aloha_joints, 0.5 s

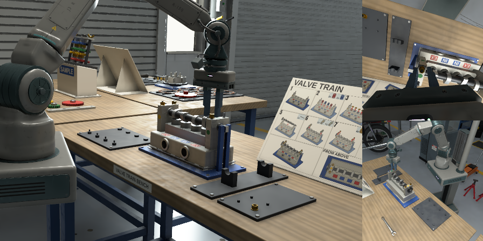R joints -39 36 -49 99 31 60 121, 572 36 999, 0 0 -100, -61 79 0, 23. Torso joints 527. Base. Camera 49 -1123 1244, 34 92 -21, 94 -34 4
[-0.683, 0.629, -0.859, 1.723, 0.538, 1.046, 2.119, 0.21, 0.527, 0.000, 0.000, 0.000]

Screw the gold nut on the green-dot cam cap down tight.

[-0.530, 0.547, -0.638, 1.730, 0.396, 0.995, 1.356, 0.21, 0.527, 0.000, 0.000, 0.000]
